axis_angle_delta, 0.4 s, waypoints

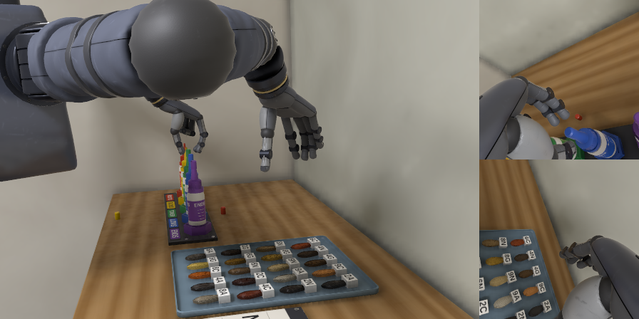R 406 -315 237, 0 0 -100, 96 30 0, 96, tips 15 -12 123, 21 106 124, 4 106 125, -13 107 122, -28 104 102. L 492 128 201, 1 -1 -100, -99 17 -1, 27, tips 15 -26 125, 24 -67 126, 6 -67 125, -10 -41 59, -22 -40 53. Base. Camera -173 -949 395, 60 78 -18, 79 -61 -5

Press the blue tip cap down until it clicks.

right position: 0.0 0.0 0.0
left position: -1.7 1.1 0.3; rotation: 0.65 0.76 0.00 0.7; gripper: 3.0; thumb: 0.0 0.1 0.0; index: 0.0 -0.3 0.0; middle: 0.0 -0.2 0.0; ring: 0.0 0.1 0.4; little: 0.0 0.1 0.6
base: 0.0 0.0 0.0
